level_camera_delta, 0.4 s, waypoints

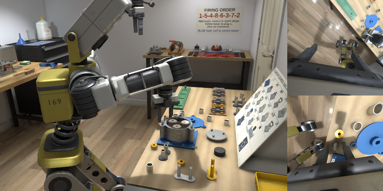R 87 515 1065, 0 100 0, 97 0 23, 43. L -33 137 1342, 0 100 0, 24 0 -97, 110. Base. Camera 1366, -1 35 94, 100 3 0

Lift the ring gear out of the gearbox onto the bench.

R499475496499499499500 L500500499 B499500500
